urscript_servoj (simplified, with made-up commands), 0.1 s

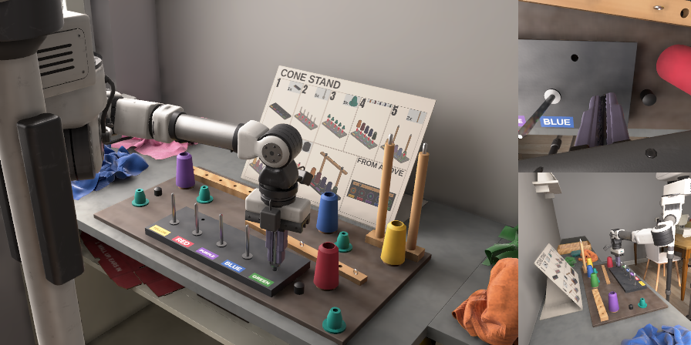R joints -52 77 101 126 106 89 90, 607 -87 62, 0 0 -100, 25 -97 0, 7. Torso joints 688. Base. Camera -161 -653 687, 71 56 -43, 63 -78 1
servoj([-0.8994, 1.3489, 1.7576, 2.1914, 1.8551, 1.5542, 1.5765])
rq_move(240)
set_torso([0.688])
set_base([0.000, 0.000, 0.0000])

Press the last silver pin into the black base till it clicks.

servoj([-0.8996, 1.3395, 1.7786, 2.1820, 1.8750, 1.5401, 1.5799])
rq_move(255)
set_base([0.000, 0.000, 0.0001])
